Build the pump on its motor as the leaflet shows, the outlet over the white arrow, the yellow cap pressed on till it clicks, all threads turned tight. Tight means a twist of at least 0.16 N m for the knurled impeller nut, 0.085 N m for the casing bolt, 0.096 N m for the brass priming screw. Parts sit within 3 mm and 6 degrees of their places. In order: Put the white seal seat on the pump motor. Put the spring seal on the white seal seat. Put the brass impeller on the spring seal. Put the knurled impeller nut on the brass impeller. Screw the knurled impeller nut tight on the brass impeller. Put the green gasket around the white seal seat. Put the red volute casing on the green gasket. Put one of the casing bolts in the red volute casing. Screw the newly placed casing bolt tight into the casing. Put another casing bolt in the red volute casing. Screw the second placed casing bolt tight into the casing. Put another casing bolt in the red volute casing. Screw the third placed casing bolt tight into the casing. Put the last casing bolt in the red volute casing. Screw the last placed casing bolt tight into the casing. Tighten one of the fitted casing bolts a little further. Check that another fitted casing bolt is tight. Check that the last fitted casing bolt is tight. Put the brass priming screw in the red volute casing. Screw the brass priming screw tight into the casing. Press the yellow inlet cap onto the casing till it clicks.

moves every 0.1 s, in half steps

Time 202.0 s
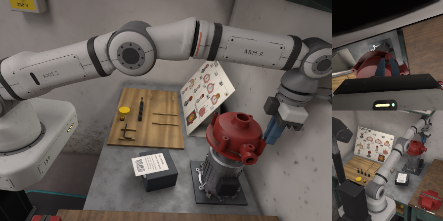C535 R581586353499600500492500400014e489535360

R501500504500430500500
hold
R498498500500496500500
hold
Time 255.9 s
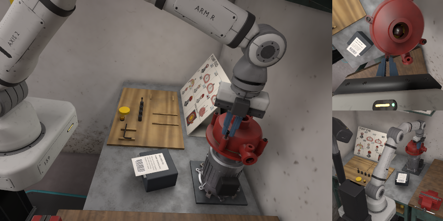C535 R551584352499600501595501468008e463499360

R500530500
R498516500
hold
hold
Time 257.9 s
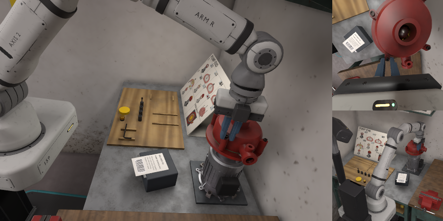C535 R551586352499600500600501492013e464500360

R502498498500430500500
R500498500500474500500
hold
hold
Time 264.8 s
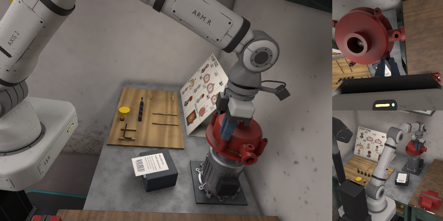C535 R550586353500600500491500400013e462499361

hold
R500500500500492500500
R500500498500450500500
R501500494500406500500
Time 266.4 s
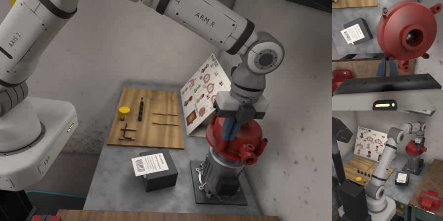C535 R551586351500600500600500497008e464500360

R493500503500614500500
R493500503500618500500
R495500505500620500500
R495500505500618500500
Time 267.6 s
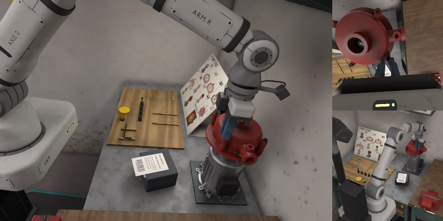C535 R550586353500600500491500400013e462499361

hold
R499500496500452500500
R499500494500402500500
R501500494500384500500
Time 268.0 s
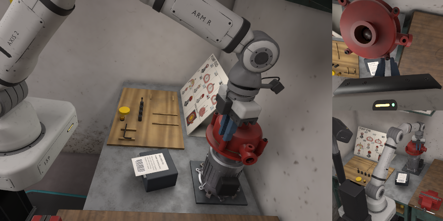C535 R550586352500600500537500407013e462499360

R503500494500384500500
R505500495500384500500
R505498497500384500500
R504498499500384500500
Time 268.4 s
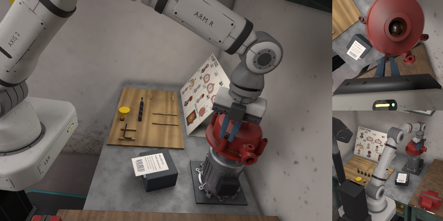C535 R551586352500600501595501469013e463500360

R504500499500392500487
R504500499500434500500
R502500500500476500500
hold
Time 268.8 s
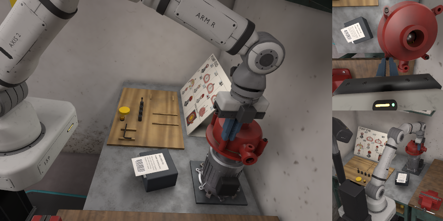C535 R551586351499600501600501510008e464501360

hold
hold
R500500500500510500500
R496500501500548500500
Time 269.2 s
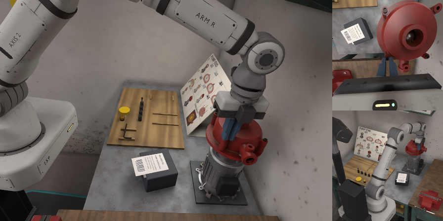C535 R551586351499600501600501502008e464500360

R494500501500590500500
R493500503500610500500
R493500503500614500500
R495500505500614500500
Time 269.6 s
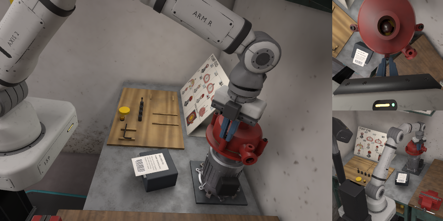C535 R550586352500600500570500428007e463499360

R495500505500614502500
R497500506500614500500
R499500506500606500510
R499500504500568500506
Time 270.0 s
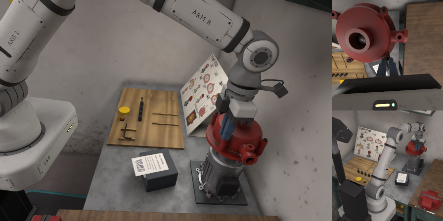C535 R550586353500600500498500400013e462499361

hold
hold
R500498500502492500500
R500498498502452500500
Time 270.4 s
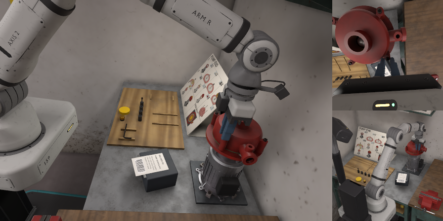C535 R550586353499600501500501400013e462499361

R501500494500410500500
R501500494500390500500
R503500494500386500500
R503500494500386500500
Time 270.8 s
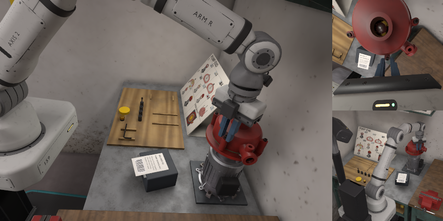C535 R550586352499600500573501432013e463500360

R505500497500388500500
R504498499500388500500
R504498499500394500486
R504500501500434500500
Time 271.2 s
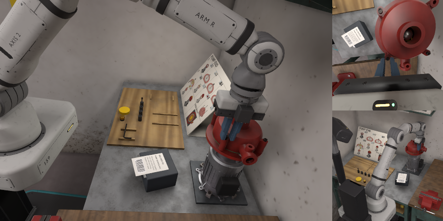C535 R551586351499600500600501503013e464500360

R502500500500476500500
hold
R500500500500508498500
R496500501500548500500
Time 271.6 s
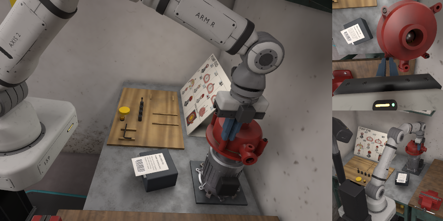C535 R551586351500600500600500501008e464500360

R494500501500590500500
R493500503500608500500
R493500503500612500500
R495500505500612500500
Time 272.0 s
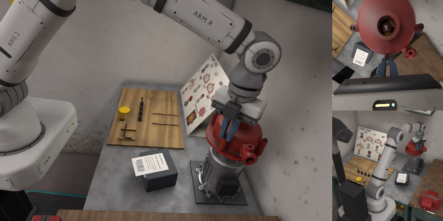C535 R550586352500600500570500428008e463500360

R495500505500612500500
R497500506500612500500
R499500506500604500510
R499500504500566500505
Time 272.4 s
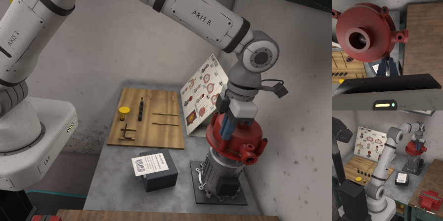C535 R549586353500600500499500400009e462499361

hold
hold
hold
R500500500500500500500
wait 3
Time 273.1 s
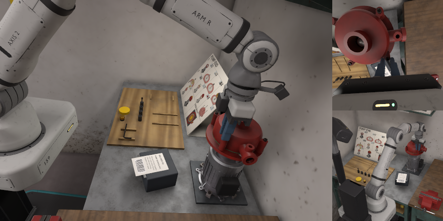C535 R550586353500600500495500400013e463499361

R499498496500454500500
R499498494500406500500
R501498494500390500500
R503500494500390500500
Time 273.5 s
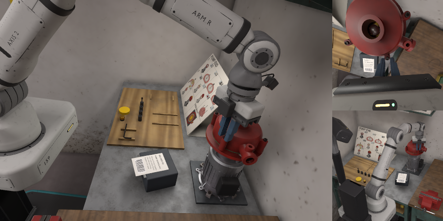C535 R550586352500600500557500418013e462499360

R505500497500388500500
R505500497500388500500
R504500499500390500500
R504500499500398500487
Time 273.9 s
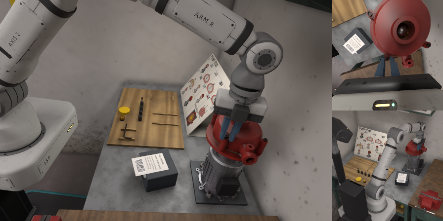C535 R551586351500600500599501486013e463500360

R504498499500434500500
hold
hold
R498500500500508500500
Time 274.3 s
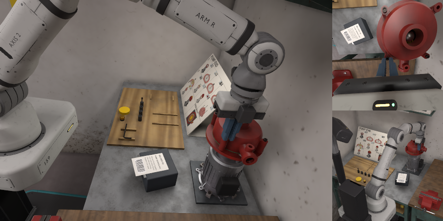C535 R551586351499600500600501505008e464500360

R496500501500546500500
R494500501500588500500
R493500503500606500500
R493500503500610500500
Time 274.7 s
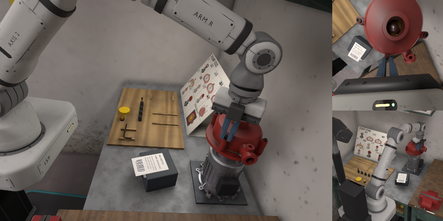C535 R550586352500600500583500444007e463500360

R495500505500610500500
R495500505500610500500
R497500506500610500500
R499500506500602500510
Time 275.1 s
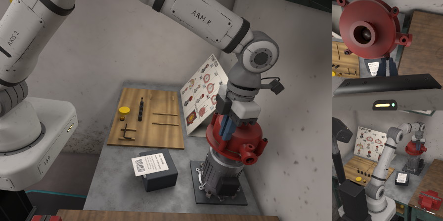C535 R549586353500600500516500401007e462499360

R499500504500564500506
hold
hold
R500498498500492500500
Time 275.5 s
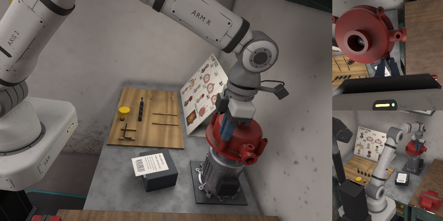C535 R549586353500600500498500400013e462499361

R501498496500454500500
R501500494500414500500
R501500494500396500500
R501500496500392500500
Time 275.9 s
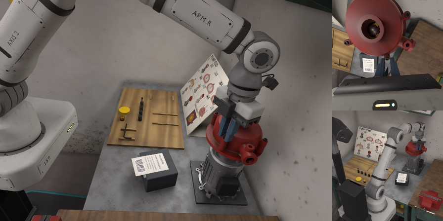C535 R550586352500600500557500418013e463499360

R503500496500390500500
R505500497500390500500
R507500497500392500500
R504500499500400500486
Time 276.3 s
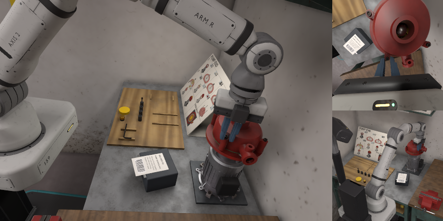C535 R551586351500600501599501485013e463500360

R502498500500436500500
hold
hold
R498498500500508500500
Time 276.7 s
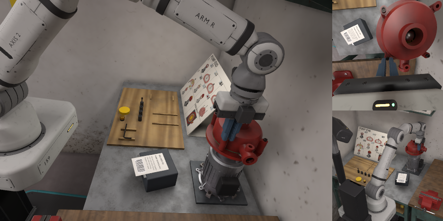C535 R551586351500600501600500503008e464500360

R496500501500544500500
R494500501500586500500
R493500503500604500500
R493500503500608500500
